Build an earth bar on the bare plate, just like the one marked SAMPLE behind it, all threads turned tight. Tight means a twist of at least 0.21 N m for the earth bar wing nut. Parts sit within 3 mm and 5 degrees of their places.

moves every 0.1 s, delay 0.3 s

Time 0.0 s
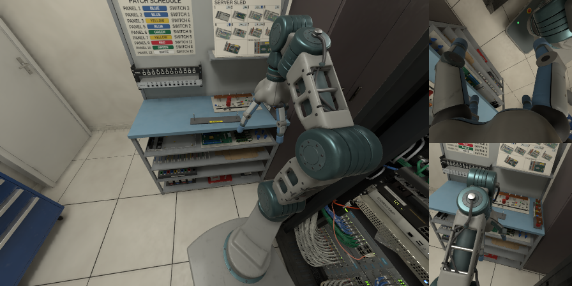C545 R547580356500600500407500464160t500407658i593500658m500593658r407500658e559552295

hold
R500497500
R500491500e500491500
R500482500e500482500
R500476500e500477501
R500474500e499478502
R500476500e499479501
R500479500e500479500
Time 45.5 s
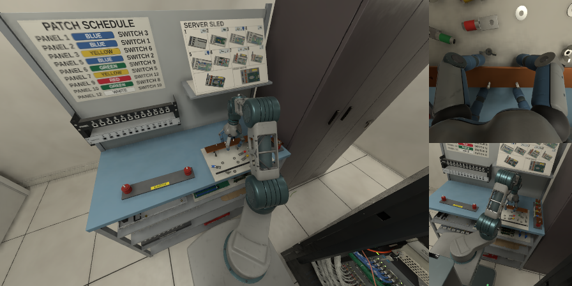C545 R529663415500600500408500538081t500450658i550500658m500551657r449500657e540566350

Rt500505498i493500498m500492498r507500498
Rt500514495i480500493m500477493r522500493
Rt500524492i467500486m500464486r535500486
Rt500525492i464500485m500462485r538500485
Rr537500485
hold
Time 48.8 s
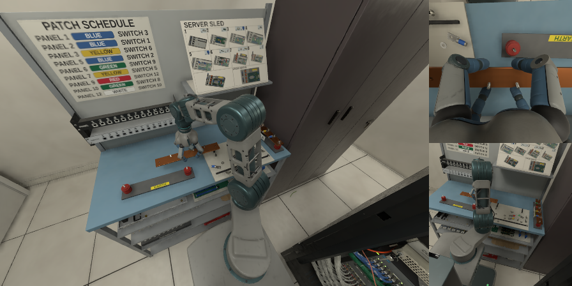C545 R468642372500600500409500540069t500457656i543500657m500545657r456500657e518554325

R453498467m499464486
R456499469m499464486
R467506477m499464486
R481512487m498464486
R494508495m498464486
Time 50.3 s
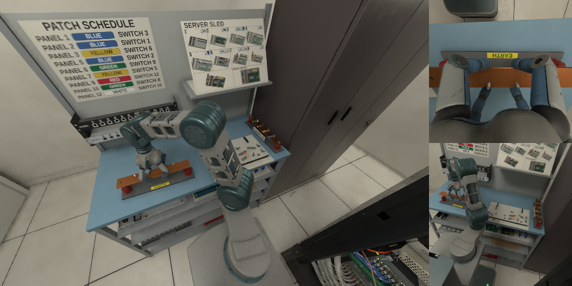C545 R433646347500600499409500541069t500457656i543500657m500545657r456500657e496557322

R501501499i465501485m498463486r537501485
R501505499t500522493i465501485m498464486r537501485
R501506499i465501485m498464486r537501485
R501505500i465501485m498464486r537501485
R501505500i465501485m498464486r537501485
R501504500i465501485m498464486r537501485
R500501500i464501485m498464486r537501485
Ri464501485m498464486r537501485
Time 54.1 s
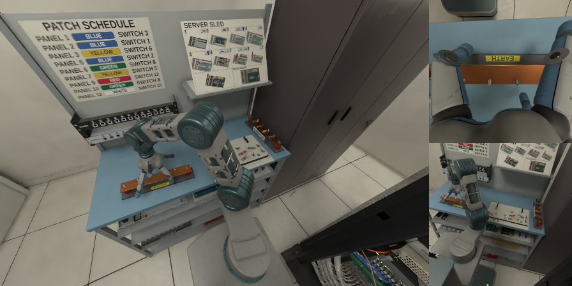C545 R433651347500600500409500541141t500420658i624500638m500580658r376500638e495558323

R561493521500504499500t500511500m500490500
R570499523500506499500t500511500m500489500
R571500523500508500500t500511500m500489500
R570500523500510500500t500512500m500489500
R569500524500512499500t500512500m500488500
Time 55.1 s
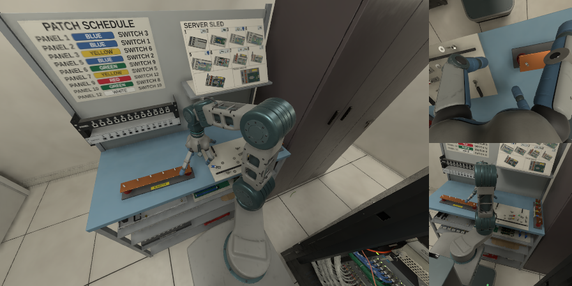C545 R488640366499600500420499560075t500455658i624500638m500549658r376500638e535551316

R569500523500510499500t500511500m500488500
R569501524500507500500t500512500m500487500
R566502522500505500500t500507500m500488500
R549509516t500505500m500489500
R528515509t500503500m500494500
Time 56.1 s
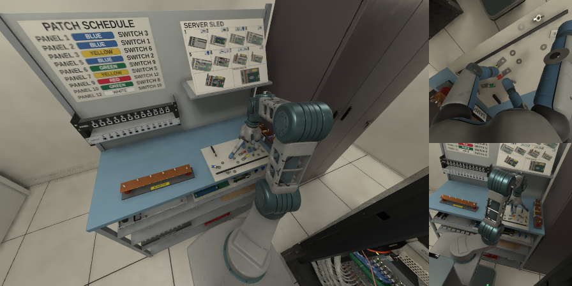C545 R548645385499600499438500579016t500483657i624500638m500518657r376500638e554553319

Rt500507496m500488494r507500506
Rt500495503i502500498m500507504r498500498
hold
Ri506500495
hold
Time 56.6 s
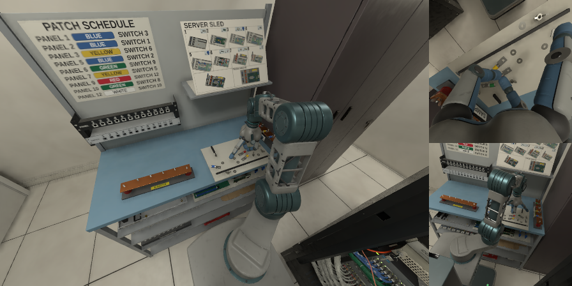C545 R547645386500600500438500579000t500491654i619500643m500506652r381500642e553552319

R500503500
R499518500500501500500
R499533500
R499536500500501500500
R500531500
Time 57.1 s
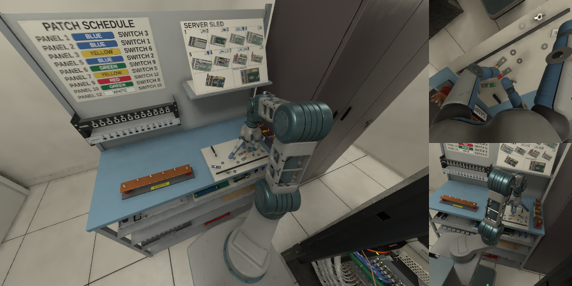C545 R547646386500600500438500579013t500484658i624500638m500516657r376500638e553553320

R500522500
R500515500
R500509500
R500506500
hold
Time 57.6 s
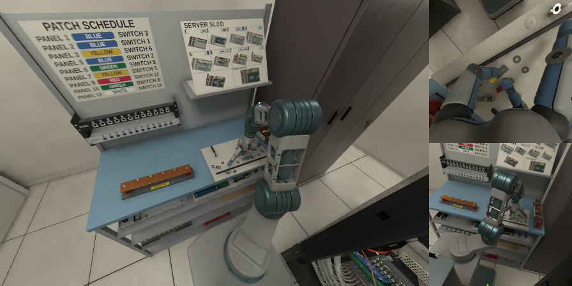C545 R547661386500600500439500580013t500484658i624500638m500516657r376500638e553555327

hold
hold
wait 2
R500501500
Rt500499500m500501500
hold
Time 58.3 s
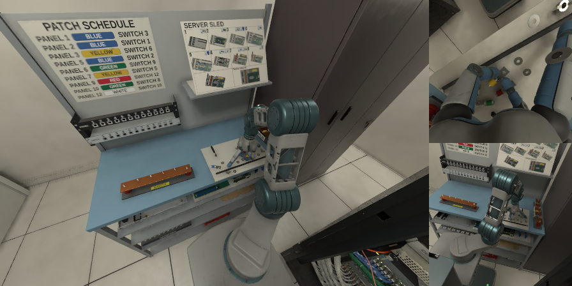C545 R547664386500600500439500579013t500484657i624500638m500516657r376500638e552555328

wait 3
Rt500504501m500496501
hold
Rt500505500m500495500
R499501500t500506499m500494499
Rt500506499m500494499
Rt500506500m500494500
Rm500495500
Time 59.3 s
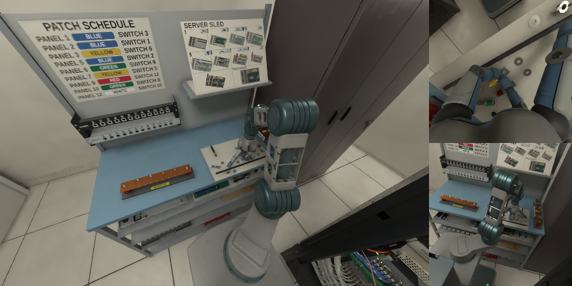C545 R547663386500600500439500580007t500487658i624500638m500513658r376500638e552555328

Rt500502498i498500501m500496497r501500501
Rt500504496i494500505m500493495r507500506
Ri493500506
Ri493500505r507500506
Ri493500505r507500505
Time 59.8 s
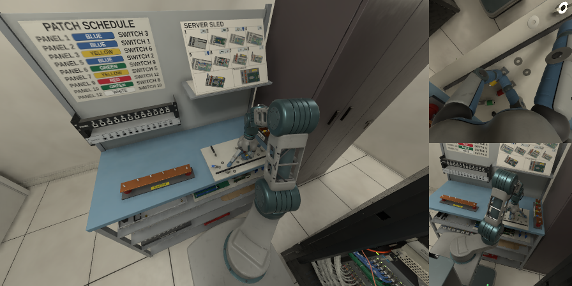C545 R547663386500600500439500579000t500492658i624500638m500509658r376500638e552555328

Ri493500505r507500505
Ri494500504r507500505
Ri494500504r507500505
R500500500i494500504r507500505
R500497500
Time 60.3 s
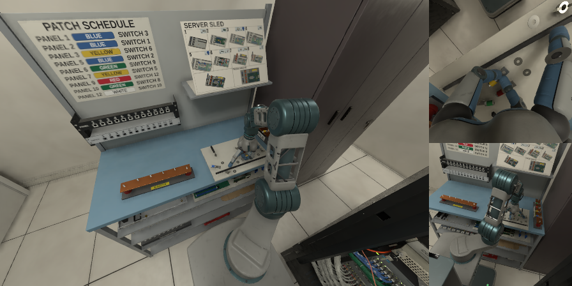C545 R547663386500600500439500579000t500491657i614500646m500509657r386500646e552555328

R500487500i496500503
R499470500i495500503r500500499
R491458497500502500500
R476453492500506500500r500500499
R459460486500513499500r503500502e491495476
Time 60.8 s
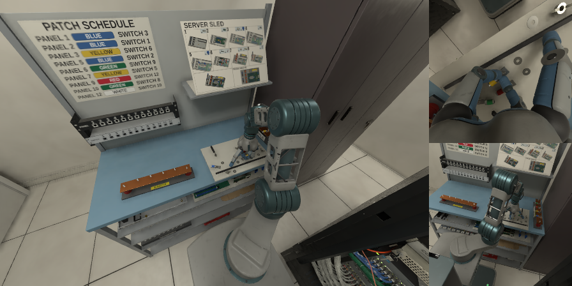C545 R547660385500600500439500579000t500491657i606500651m500509657r395500652e553554324

R445474482499521499500
R438488480499529500500
R435497479499535501500
R435500478500540501500
R436500478500543500500
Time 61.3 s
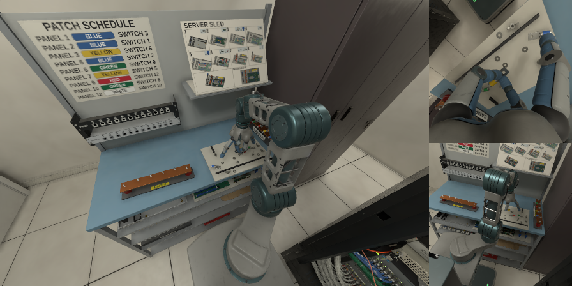C545 R531641381500600501455500589000t500491657i603500653m500509657r396500653e549551315

R436500479500545500500
R436500479500546501500
R436500479500546501500
R436500479500543501500e467500506
R436500479500539501500
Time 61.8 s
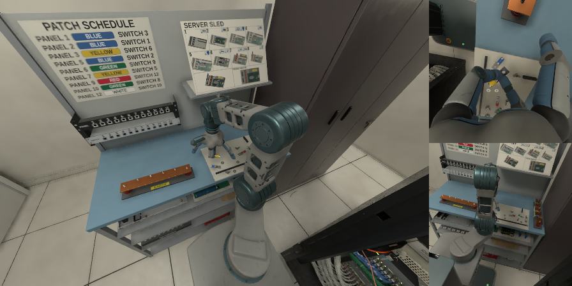C545 R494640368501600501535499594000t500491657i603500653m500509657r397500654e533551313

R437500478500534501500
R436500479500527501500
R437500479500518501500
R446501482500511501500
R462505487
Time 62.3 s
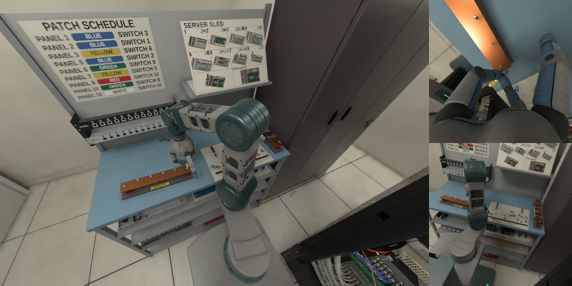C545 R463640358501600500585499552000t500491657i603500653m500509657r397500654e516551315

R479506493
R492503498
hold
hold
hold
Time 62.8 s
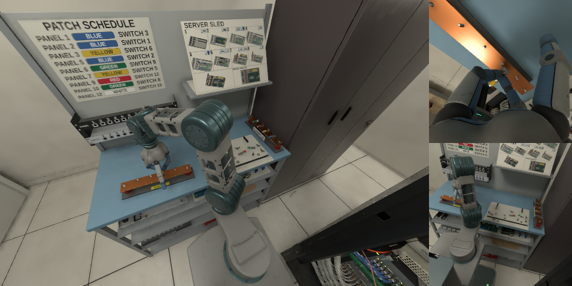C545 R439642349501600500594500535000t500491657i603500653m500509657r397500654e499553316

hold
hold
hold
R500507500
R500514501500499500500
R500514501
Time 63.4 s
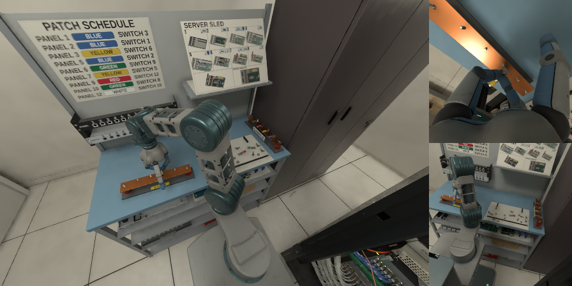C545 R439642349500600500594500535000t500491657i603500653m500509657r397500654e498553316

R501510501500499500500
R501508500
R500507500
R500508500
R500508500
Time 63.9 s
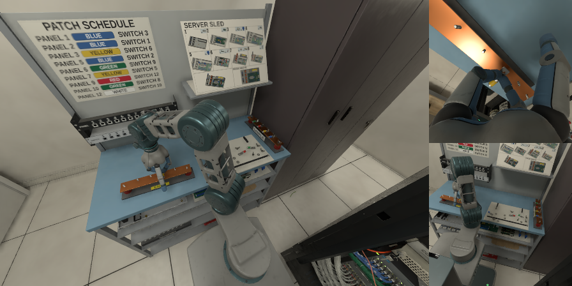C545 R439647350500600500593500536000t500491657i603500653m500509657r397500654e497553317

R500506500
R500504500
hold
hold
hold
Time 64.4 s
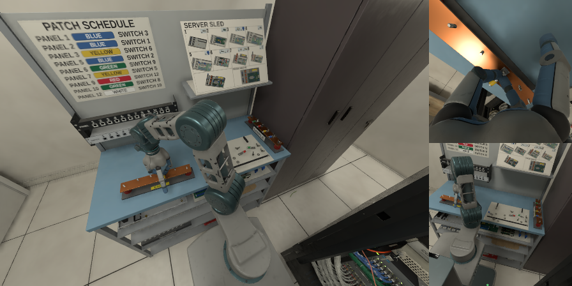C545 R439651350500600500593500536000t500491657i603500653m500509657r397500654e495554318

Rt500504498i501500499m500495497r498500499
Rt500499499i510500494m500500498r490500493
Rt500494500i515500491m500505500r486500491
Rt500493501i519500487m500507501r486500490
Rt500494501i514500489m500507501r486500489
hold
Rm500502500
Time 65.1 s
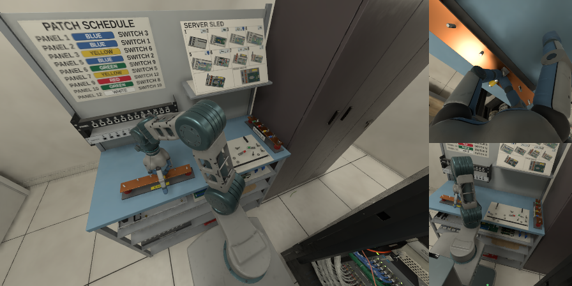C545 R439652350500600500593500536001t500490656i610500649m500509656r390500649e495554318

hold
hold
hold
R500498500
R500494500
R500487500
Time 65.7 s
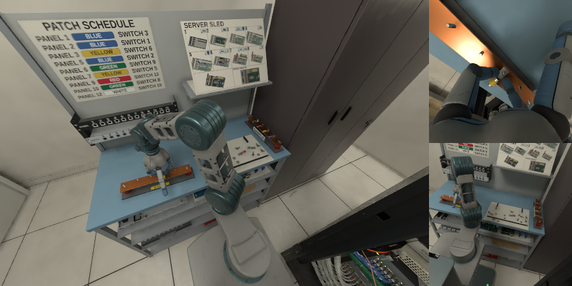C545 R439652350500600500593500536013t500484657i624500638m500516657r376500638e495554318

R500480499
R507478502
R518479507
R534485515500497500500
R551493522500492500500e538497502
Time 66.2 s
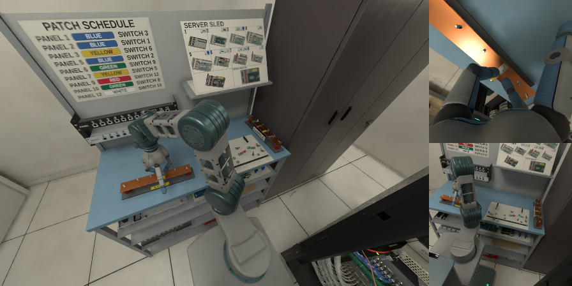C545 R439645350500600500593500537013t500484657i624500638m500516657r376500638e497553317

R562499527500484500500
R565500528500475499500
R564500527500467499500
R564500527500460499500
R565500527500455500500
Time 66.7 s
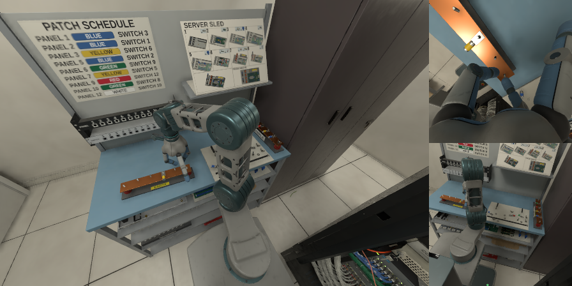C545 R466640361499600500582500557013t500484657i624500638m500516657r376500638e517551316

R564500527500452500500
R564500527500451499500
R564500528500452499500
R564500528500457499500
R564500527501462499500
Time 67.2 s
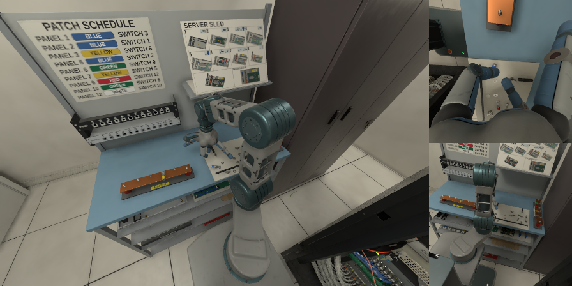C545 R497640374499600500523500597013t500484657i624500638m500516657r376500638e532551317

R564500527501470499500
R563500527500479499500
R552505523500488499500
R533513515
R516514507501499500500e508504508
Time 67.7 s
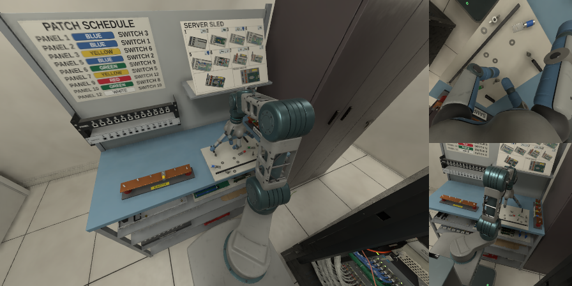C545 R531640389500600500456500590013t500484657i624500638m500516657r376500638e545552321

R505508502e505502503
Re502501500
hold
hold
hold
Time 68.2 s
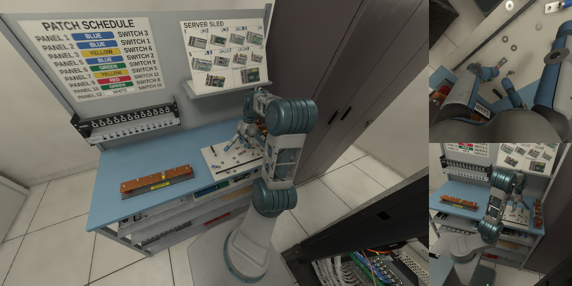C545 R544645395499600500450500586013t500484657i624500638m500516657r376500638e550554327

hold
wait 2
R499517501
R499533502500499500500
R499537502
R499531501
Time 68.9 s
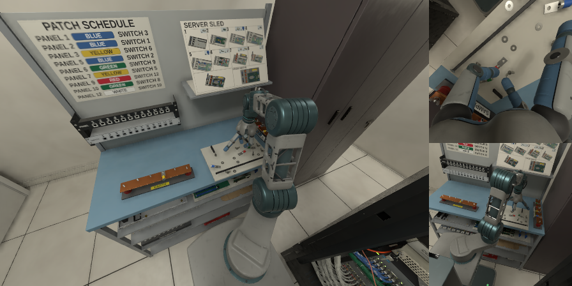C545 R544645395500600500450500587013t500484657i624500638m500516657r376500638e551554327

R500522499
R500515500
R500509500
R500505500
R500502500
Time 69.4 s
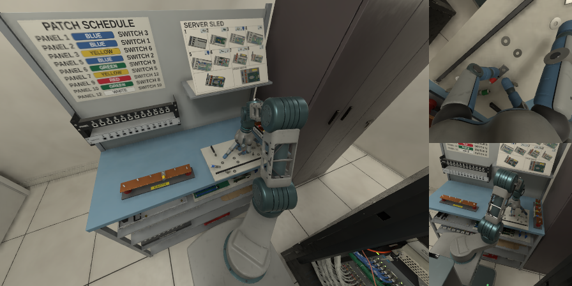C545 R544661395500600500449500586013t500484657i624500638m500516657r376500638e550557334

R500501500
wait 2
Rt500504500m500496500
hold
Rt500504500m500496500
Rt500505500m500496500
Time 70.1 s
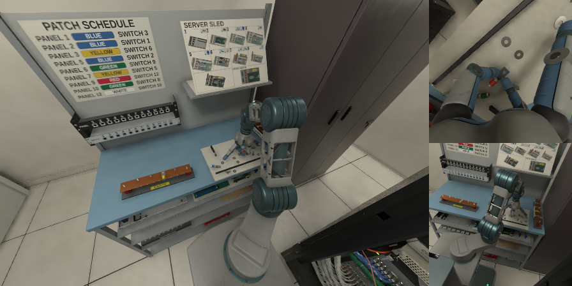C545 R544663395500600500449500586013t500484657i624500638m500516657r376500638e550558336

Rt500505500m500496500
Rt500505500m500495500
Rt500505500m500495500
Rt500501500m500499500
Rt500504498i499500501m500495497r502500502
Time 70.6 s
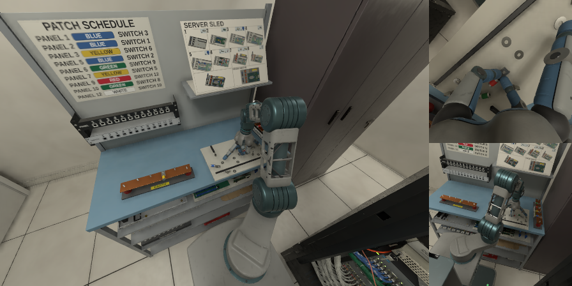C545 R544663395500600500449500586000t500491658i624500638m500510658r376500638e550558336

Rt500505496i495500504m500493495r507500506
Ri493500506
Ri493500506r507500505
Ri493500505r507500505
Ri493500505r507500505
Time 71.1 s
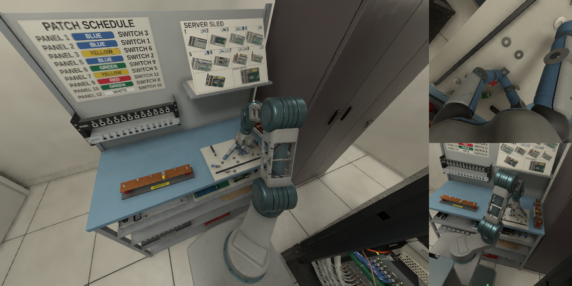C545 R544663395500600500449500586000t500492657i621500640m500509657r380500641e550558336

Ri493500505r507500505
R500500500i493500505r507500505
R500497500i493500505r507500504
R500486500i495500503r507500504
R499468500
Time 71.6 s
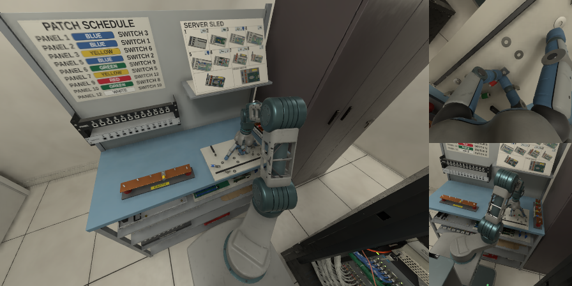C545 R544663395500600500449500586000t500492657i611500648m500509657r390500649e550558336

R490456496500502500500
R475453489500505499500i498500501
R458461483499510499500
R445476477499516500500
R439490475499523500500i498500501
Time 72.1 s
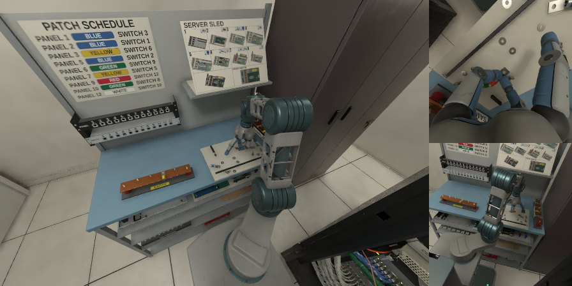C545 R541649394500600501451499587000t500492657i605500652m500510657r397500653e549555329

R438497473499528500500e482497490
R437500473500531500500
R438501473500534501500
R437500474500537501500
R437500474499539501500
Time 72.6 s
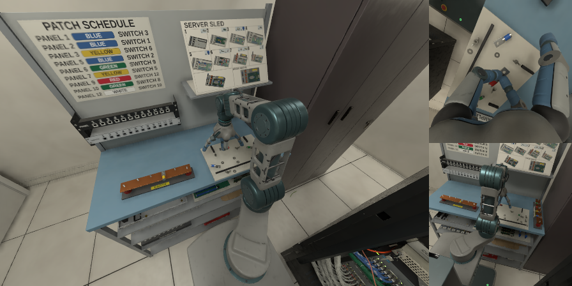C545 R511640381501600500488500599000t500492657i603500653m500510657r397500653e540552319

R438500474499539501500
R438500474500538501500
R438500474500536500500
R438500473500534500500
R438500474500530501500
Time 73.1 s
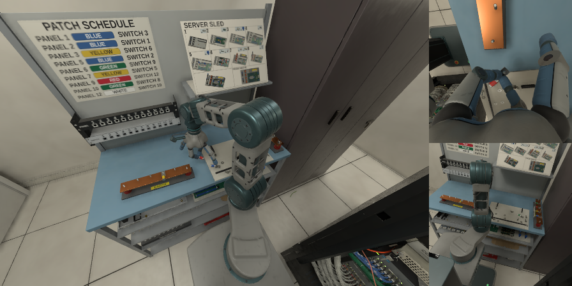C545 R475640366500600500559500581000t500492657i603500653m500510657r397500653e522551317

R438500474500525501500e461503501
R439500474500520500500e459505501
R439500474500514500500
R448502477500507501500
R464505484500503501500
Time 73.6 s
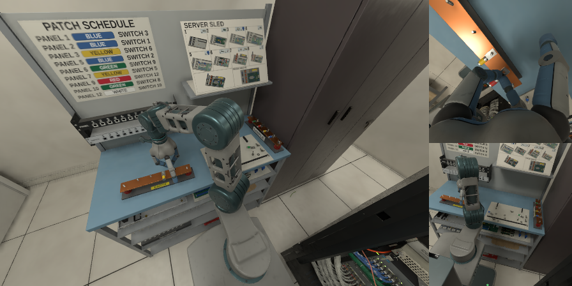C545 R445640353501600500590500544000t500492657i603500653m500510657r397500653e505552317

R481505493
R493503498
hold
hold
hold
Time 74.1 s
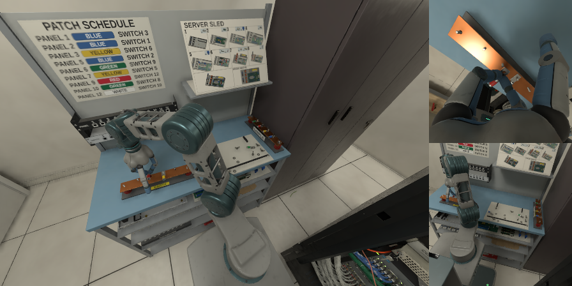C545 R424642344501600500594500534000t500492657i603500653m500510657r397500653e487555316

hold
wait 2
R500507500500499500500
R499513499500498500500
R499513499
R500510500
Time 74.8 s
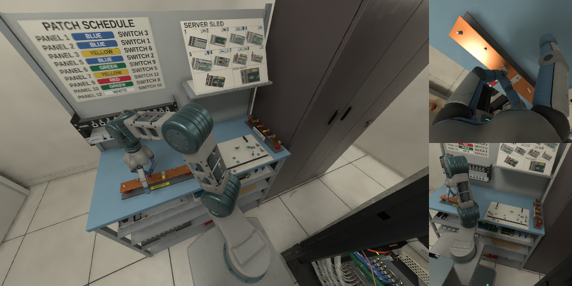C545 R424642344500600500594500535000t500492657i603500653m500510657r397500653e487555317

R501508500
R501508500
R500508500
R500507500
R500506500
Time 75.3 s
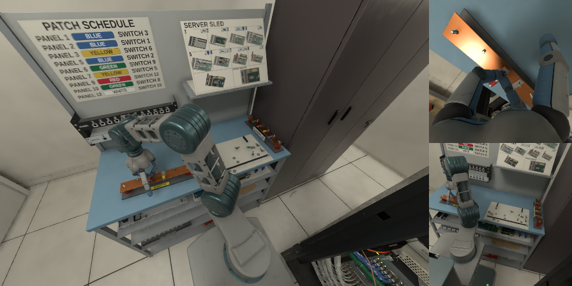C545 R424648344500600500593500536000t500492657i603500653m500510657r397500653e485556317

R500504500
hold
hold
hold
Rt500504498i501500499m500494497r499500499
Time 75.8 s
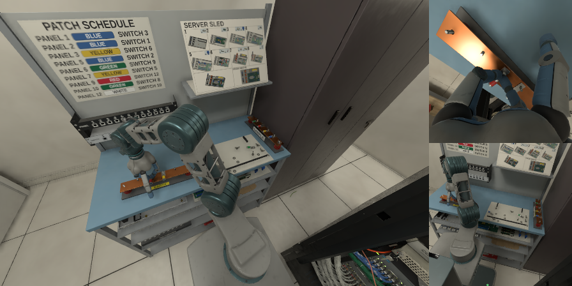C545 R424651344500600500593500536000t500492657i603500653m500510657r397500653e484557318

Rt500499499i510500494m500499498r490500494
Rt500494500i516500489m500505500r482500488
Rt500492501i517500488m500507501r483500488
Rt500493501i514500489r486500489
Rm500504501
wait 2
